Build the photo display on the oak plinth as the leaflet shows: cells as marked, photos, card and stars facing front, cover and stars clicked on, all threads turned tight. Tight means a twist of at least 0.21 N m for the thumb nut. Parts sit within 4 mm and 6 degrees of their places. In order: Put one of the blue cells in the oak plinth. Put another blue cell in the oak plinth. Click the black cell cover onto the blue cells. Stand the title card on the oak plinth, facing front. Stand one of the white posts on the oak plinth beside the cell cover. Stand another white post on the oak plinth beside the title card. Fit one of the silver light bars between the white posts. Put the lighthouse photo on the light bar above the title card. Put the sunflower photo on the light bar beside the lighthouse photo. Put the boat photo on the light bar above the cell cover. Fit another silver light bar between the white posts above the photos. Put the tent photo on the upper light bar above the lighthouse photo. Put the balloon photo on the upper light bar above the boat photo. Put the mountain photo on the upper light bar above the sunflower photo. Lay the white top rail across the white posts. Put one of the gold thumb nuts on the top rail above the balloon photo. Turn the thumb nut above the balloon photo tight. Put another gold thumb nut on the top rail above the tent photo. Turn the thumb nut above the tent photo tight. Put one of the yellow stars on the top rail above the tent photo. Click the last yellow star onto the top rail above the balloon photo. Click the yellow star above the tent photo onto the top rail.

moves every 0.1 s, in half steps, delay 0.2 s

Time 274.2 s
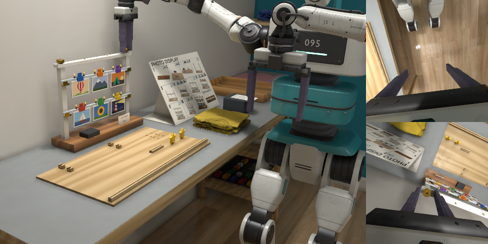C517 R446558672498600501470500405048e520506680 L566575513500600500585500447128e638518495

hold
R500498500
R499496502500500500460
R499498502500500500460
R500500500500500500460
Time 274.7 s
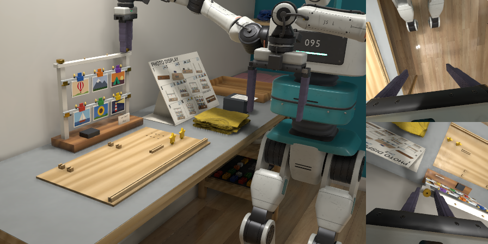C517 R446558672499600501471501404048e519506680 L566575513500600500585500447128e638518495

hold
hold
R500500500500500500467
hold
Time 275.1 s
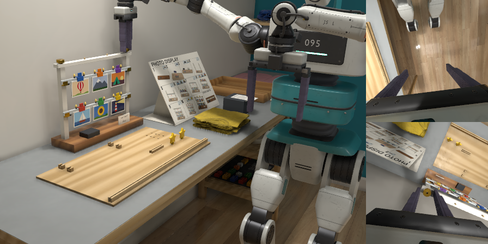C517 R446558672499600501471501404033e519506680 L566575513500600500585500447128e638518495

hold
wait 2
R500502500500506500500
R500502500499540502500
R500502500499578502500
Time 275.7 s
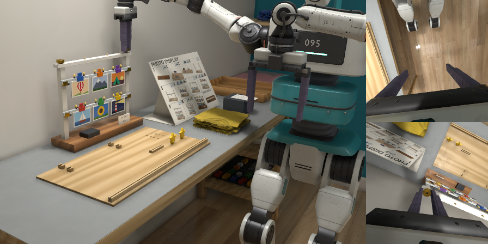C517 R446558672499600501470501405027e519506680 L566575513500600500585500447128e638518495

R499502502499594502500
R499502502499596502500
R500502500499598502500
R500502500499598502500e501494498
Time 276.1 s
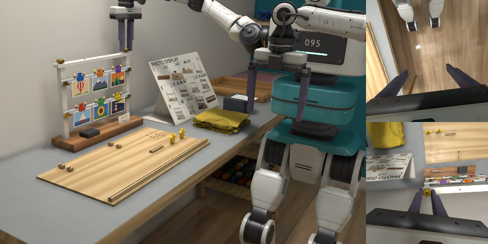C517 R446558672499600501417500444027e520504679 L566575513500600500585500447128e638518495

R500502500499596502500
R497502501499596502500
R497502501499596502500
R500502500498596503500
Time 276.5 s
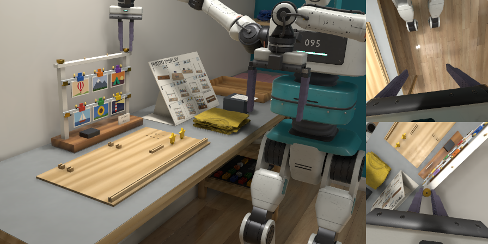C517 R446558672499600502401499514027e520502678 L566575513500600500585500447128e638518495

R499502502498598503500
R499502502499598502500
R497502501499596502500
R498502499499590502521
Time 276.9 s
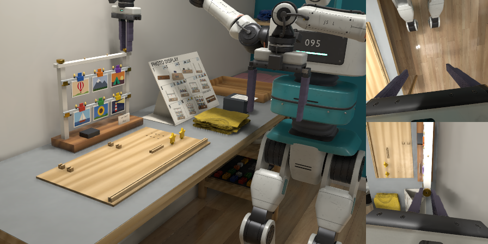C517 R446558672499600501437498578027e521499676 L566575513500600500585500447128e638518495

R500502500502556501500
R499502502502518501500
R499502502
R499502502500500500500
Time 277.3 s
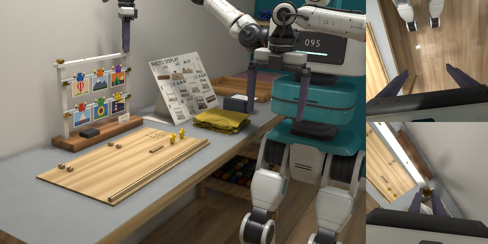C517 R446558672499600501475498597027e521497675 L566575513500600500585500447128e638518495

hold
R500498500500492500500
R500498500500458500500
R500500500501422498500
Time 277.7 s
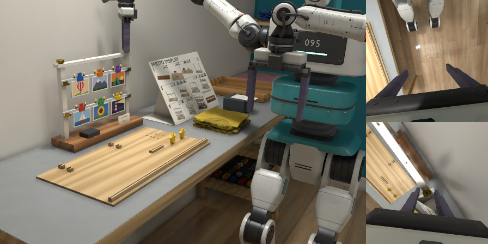C517 R446558672499600501473498596048e521497675 L566575513500600500585500447128e638518495

R500500500503406499500
R500500500501404498500
R501500498501404498500
R500502500501404498500
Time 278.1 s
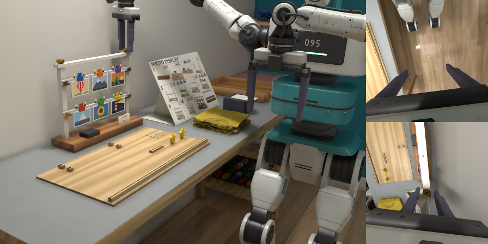C517 R446558672499600501420498560048e521500677 L566575513500600500585500447128e638518495

R500500500501402498500
R500500500501402498500
R500500500503404499500
R500500500503404499500
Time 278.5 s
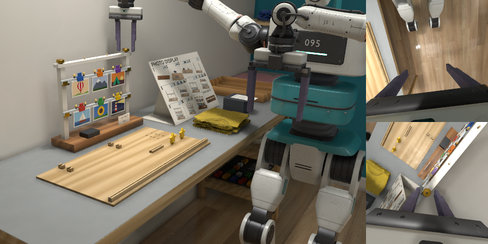C517 R445558672498600501400499499048e520502678 L566575513500600500585500447128e638518495

R500500500501404498500
R500500500501404498500
R500500500501404498500
R500500500501410498500
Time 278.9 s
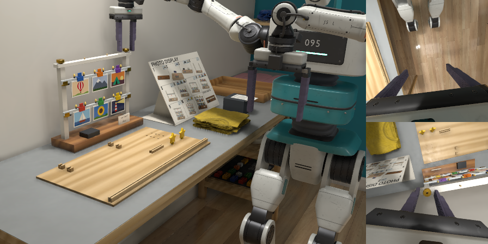C517 R446558672498600501433500425048e520506680 L566575513500600500585500447128e638518495

R500500500503444499500
hold
R500500500500498500500
hold
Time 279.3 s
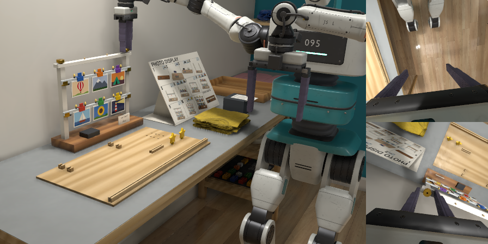C517 R446558672498600502471501404048e520507680 L566575513500600500585500447128e638518495

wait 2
R501500498500500500460
R500500500500500500460
R500500500500500500460
hold
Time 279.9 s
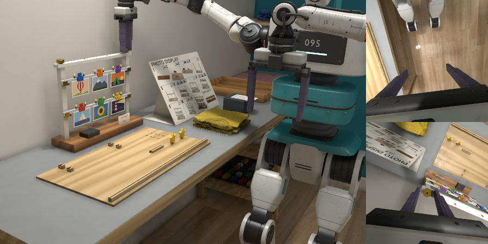C517 R446558672498600501471501404048e520507680 L566575513500600500585500447128e638518495

R500500500500500500462
hold
hold
R500500500
R500502500500508500500
